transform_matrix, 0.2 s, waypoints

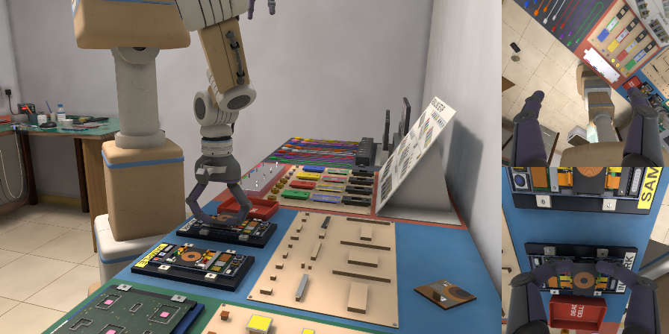R 86 -345 827, 0 0 -100, -73 68 0, 30, tips 0 -24 130, 0 22 130. L 397 99 1287, 0 0 -100, 0 -100 0, 126, tips 0 75 146, 0 -74 147. Base. Camera -168 -1044 1145, 41 88 -26, 91 -42 0
right matrix: -0.684 -0.729 -0.001 0.086 -0.729 0.684 0.000 -0.345 0.000 0.001 -1.000 0.827; gripper: 0.030; thumb: 0.000 -0.024 0.130; index: 0.000 0.022 0.130
left matrix: 1.000 0.000 -0.002 0.397 0.000 -1.000 0.002 0.099 -0.002 -0.002 -1.000 1.287; gripper: 0.126; thumb: 0.000 0.075 0.146; index: 0.000 -0.074 0.147
base: 0.000 0.000 0.000

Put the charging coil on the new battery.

right matrix: -0.678 -0.735 -0.002 0.087 -0.735 0.678 0.001 -0.345 0.000 0.002 -1.000 0.824; gripper: 0.028; thumb: 0.000 -0.023 0.129; index: 0.000 0.021 0.130
left matrix: 1.000 0.000 -0.001 0.397 0.000 -1.000 0.001 0.100 -0.001 -0.001 -1.000 1.287
